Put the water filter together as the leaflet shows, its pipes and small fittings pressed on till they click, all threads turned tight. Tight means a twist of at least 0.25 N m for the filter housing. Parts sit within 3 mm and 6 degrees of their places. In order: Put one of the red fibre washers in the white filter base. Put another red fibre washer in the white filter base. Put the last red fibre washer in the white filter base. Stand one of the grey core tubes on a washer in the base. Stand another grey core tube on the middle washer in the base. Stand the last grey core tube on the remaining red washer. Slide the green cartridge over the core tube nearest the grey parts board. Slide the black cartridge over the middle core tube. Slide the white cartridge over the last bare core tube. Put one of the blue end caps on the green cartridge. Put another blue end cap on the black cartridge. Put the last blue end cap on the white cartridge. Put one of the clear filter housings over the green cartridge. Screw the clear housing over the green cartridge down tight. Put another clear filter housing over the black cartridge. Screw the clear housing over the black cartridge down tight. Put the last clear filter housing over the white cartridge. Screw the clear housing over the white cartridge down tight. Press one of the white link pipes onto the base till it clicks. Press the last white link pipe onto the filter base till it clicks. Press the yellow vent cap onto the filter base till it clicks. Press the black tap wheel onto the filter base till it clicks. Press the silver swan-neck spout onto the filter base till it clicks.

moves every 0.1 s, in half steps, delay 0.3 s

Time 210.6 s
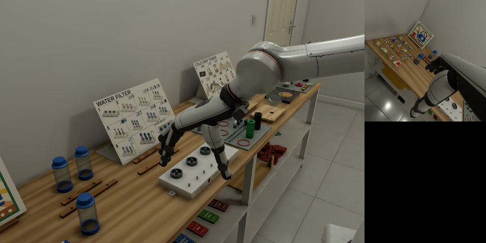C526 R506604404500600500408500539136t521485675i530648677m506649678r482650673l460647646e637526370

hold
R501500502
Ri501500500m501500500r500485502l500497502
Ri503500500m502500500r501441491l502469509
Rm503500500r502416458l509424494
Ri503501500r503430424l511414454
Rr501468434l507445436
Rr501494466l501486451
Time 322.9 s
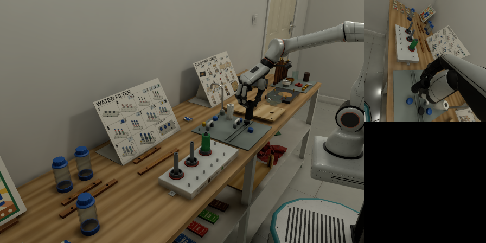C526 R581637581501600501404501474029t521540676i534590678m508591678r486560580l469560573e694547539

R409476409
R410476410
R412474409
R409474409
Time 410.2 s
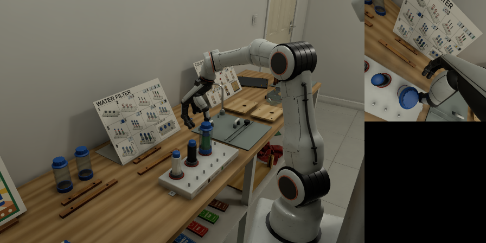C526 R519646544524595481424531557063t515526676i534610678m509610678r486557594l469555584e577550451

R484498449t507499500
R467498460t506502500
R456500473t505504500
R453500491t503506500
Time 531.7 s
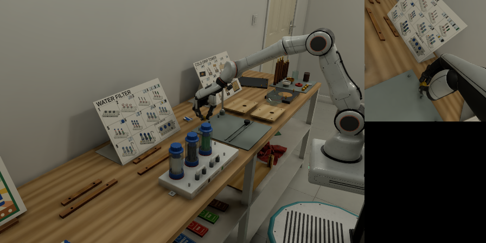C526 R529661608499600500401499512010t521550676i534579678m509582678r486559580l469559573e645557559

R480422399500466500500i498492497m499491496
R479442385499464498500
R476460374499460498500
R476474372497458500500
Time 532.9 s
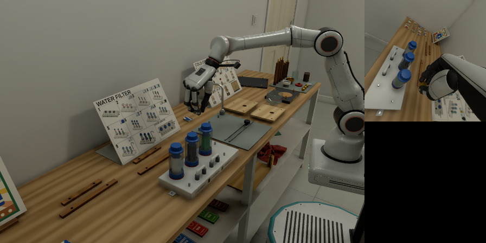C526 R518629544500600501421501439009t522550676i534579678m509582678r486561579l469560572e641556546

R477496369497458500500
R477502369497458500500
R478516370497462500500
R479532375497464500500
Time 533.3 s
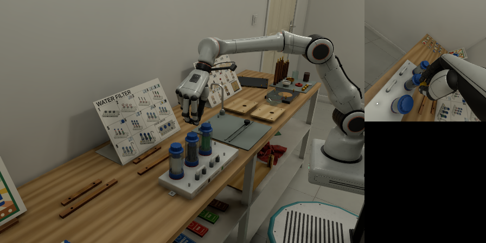C526 R513627516500600501446501416009t522550676i534579678m509582678r486561579l469560572e630563540

R482556388497468500500
R484580411497474500500
R490592442496482501500
R497592470497490502500
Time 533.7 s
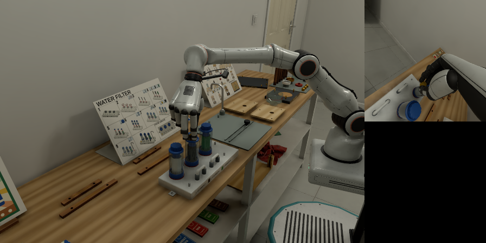C526 R508630488500600501473501404009t522550676i534579678m509582678r486561579l469560572e614577531

R500582490
R500570497
R501550502t501516495m500492497
R502536503
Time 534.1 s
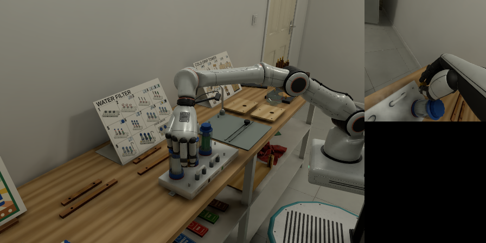C526 R506648474500600501487501401009t522550676i534579678m509582678r486561579l469560572e606589525

R502518503
Rt501514496i499494498m500493497
Rt500511497i499495499m500495498
hold
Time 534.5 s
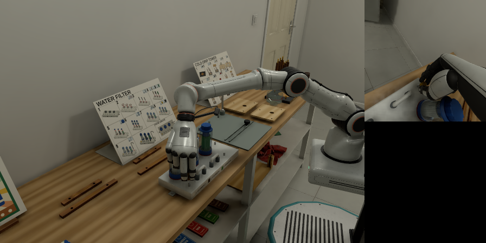C526 R505661473500600500487500401009t521550676i534579678m509582678r486561579l469560572e606590525

hold
hold
hold
hold
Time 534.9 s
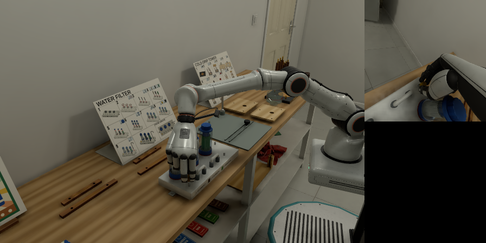C526 R505662474500600500487500401009t521550676i534579678m509582678r486561579l469560572e606589525

R504496502
hold
hold
hold
hold
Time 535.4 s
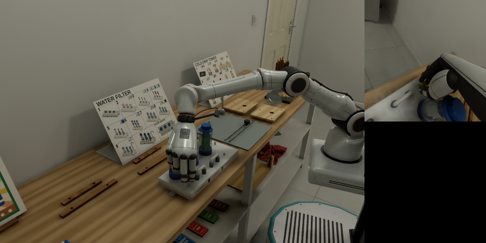C526 R506662474500600500487500401009t521550676i534579678m509582678r486561579l469560572e606589525

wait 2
R503500500t502511496m500494497
R503504498
R505506496
R505506496
R506506498
R506506498
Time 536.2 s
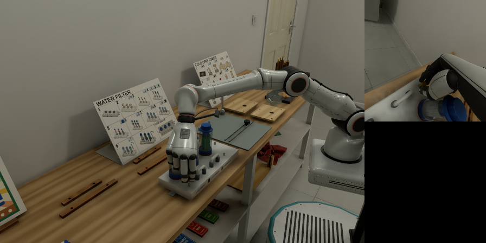C526 R506662473500600500487500401009t521550676i534579678m509582678r486561579l469560572e606589525

R504506499
R503506500
R501508502
R501508502
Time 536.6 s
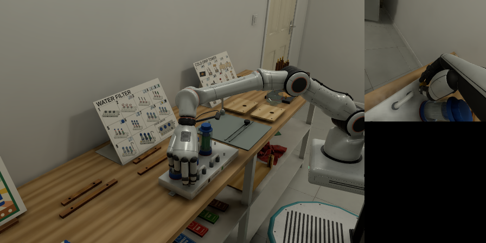C526 R506664473500600500487500401009t521550676i534579678m509582678r486561579l469560572e607589524

R503506500
R503506500
R503504500
hold
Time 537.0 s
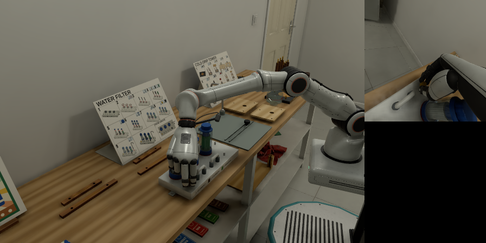C526 R506666472500600500487500401009t522550676i534579678m509582678r486561579l469560572e606589524

hold
R501498502
hold
R503500500
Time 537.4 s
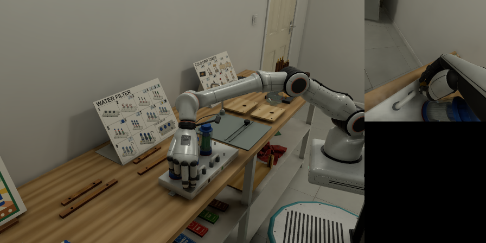C526 R506668472500600500487500401009t522550676i534579678m509582678r486561579l469560572e606589524

R503506500
R503510500
R504514502t502513497i498494498m499494498
R504516502t502515496i498493497m499493497
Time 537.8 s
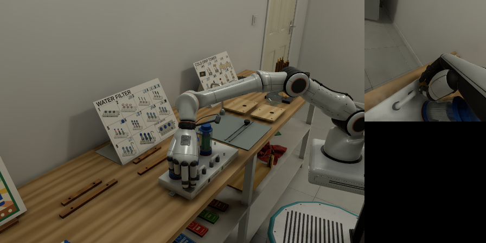C526 R506668472500600500487500401009t522550676i534579678m509582678r486561579l469560572e606589524

R501520502t502517495m499492497
R501522502m500493497
Ri498493497
R503518500t501516495
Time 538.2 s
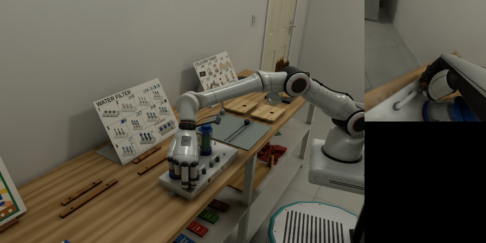C526 R506669472499600499487499401009t521550676i533578678m509581677r486561579l469560572e606589524

R503512500
R501506502
R501502502
R501500502
hold
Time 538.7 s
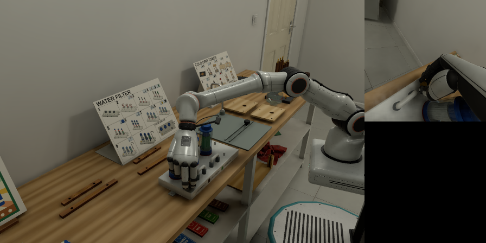C526 R506669472499600500487500401009t521550676i533578677m509581677r486561579l469560572e606590524

hold
R503496500
R503494500
hold
Rt501511497i499495498m500495498
hold
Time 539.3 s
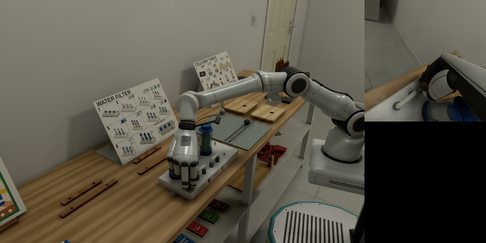C526 R506668472500600500487500401009t521550676i533578678m509582677r486561579l469560572e606590524

Rt501513496i499494498m499494497
Rt502515496i499493498m499493497
Rt502516495i498492498m499492497
Rt501512497i498494498m500494498
Rt500504499i499498499m500498499
Rt500499500i500501500m500501500
R501496502t500499500i500502500m500502500
Rt500498500i500502500m500502500
Rt500498499i500502499m500502499
Rt500496499i500504499m500504499
Rt500497500m500503500
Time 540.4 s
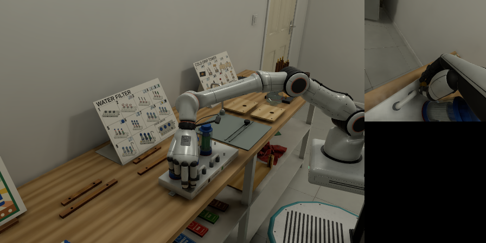C526 R506668472500600500487500401013t521548676i534580678m508583678r486561579l469560572e606589524

Rt500499500
Rt500501501i500504501m500501501r500497506l501498505
Rt500501501i500504501r500498505l500498504
Rm500501500r500497509l501497508
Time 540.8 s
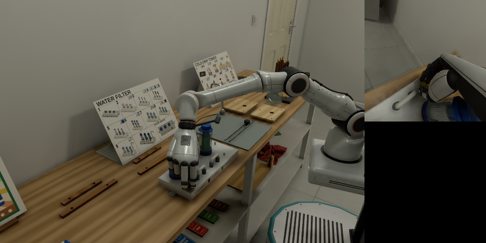C526 R506668472500600500487500401020t521544676i534584677m508587677r486561579l469560572e606589524

Rr500499506l500499505
Rt500499500r500500505l501500505
Rr500500503l501500502
R503494500t500498500i500502500m500502500r500499504l501500502
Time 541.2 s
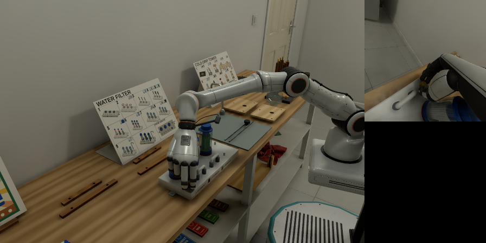C526 R506668472500600500487500401022t521545677i534588678m508588678r486559585l469557577e606589524

R503474500t500493500i500508500m500508500r500500503l500500502
R503450500t500492500i500508500m500508500r500499502l500500502
R501424502i500506500l500499502
R501408502r500499501
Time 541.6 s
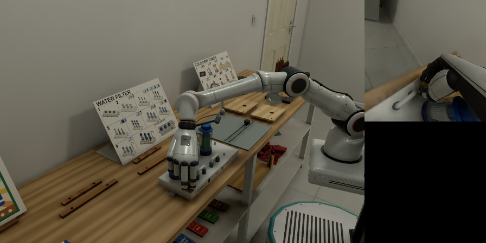C526 R506668472500600500487500401024t521544677i534589678m508589678r486558591l470556582e606589524

R504390502500506500500l501499501
R508382507499512498500
R517378525499520498500
R527392545502526499500
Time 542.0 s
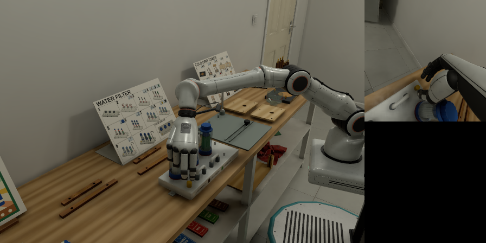C526 R506653472499600500487500401039t521536677i534597678m508597678r486557594l469556584e607587525

R542420564500528500500
R550448575500528500500
R553474585502528499500
R557488590502530499500
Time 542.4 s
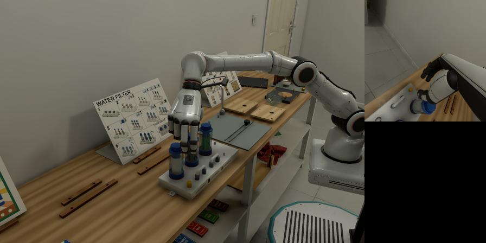C526 R509629478500600500473500404040t521536677i534597678m508597678r486557594l470555585e614578527

R561502599502534499500
R565510604500536500500
R568518607502538499500
R569520606502542499500
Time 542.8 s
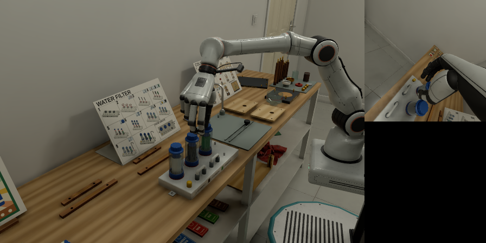C526 R520622495500600499452499412040t521536677i534597678m508597678r486557594l470555585e634560534

R569522606502542499500
R566522605503542498500
R567524610503544498500
R566520605503542498500
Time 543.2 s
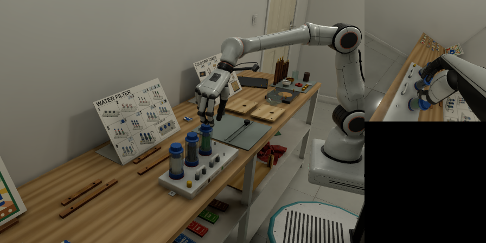C526 R534626519499600499428498430040t521536677i534597678m508597678r486557594l470555585e656550539

R566522605503542498500
R565522604503542498500
R565522607503540498500
R565522607503540498500
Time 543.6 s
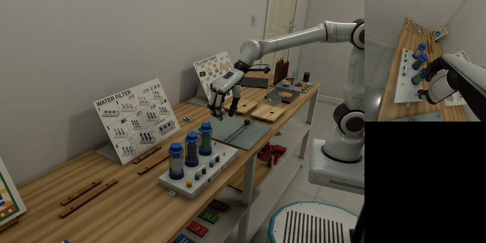C526 R548631542499600498409499458040t521536677i534597678m508597678r486557594l470555585e674547539

R565522607503540498500
R565522607505538496500
R565524607505536496500
R565526607503534498500
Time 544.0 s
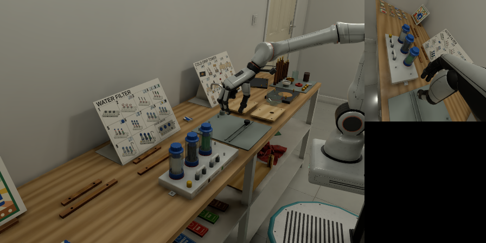C526 R562637565499600498401499488040t521536677i534597678m508597678r486557594l470555585e685547535

R562528603503532498500
R560538600503530498500
R554550590505526496500
R543560573505520496500
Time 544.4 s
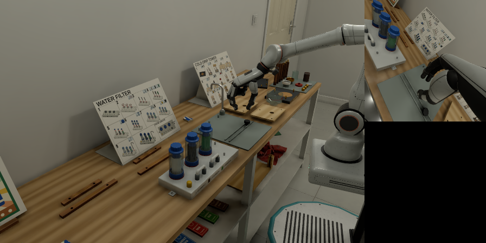C526 R577643591499600498402499519040t521536677i534597678m508597678r486557594l470555585e688547531

R531564550503512498500
R519562531
R508556517
R502546506
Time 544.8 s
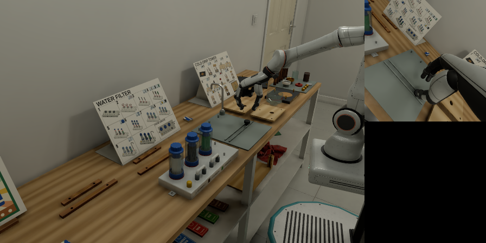C526 R587653607499600499406500535040t521536677i534597678m508597678r486557594l470555585e685547533

R501532502
R501514502
hold
hold
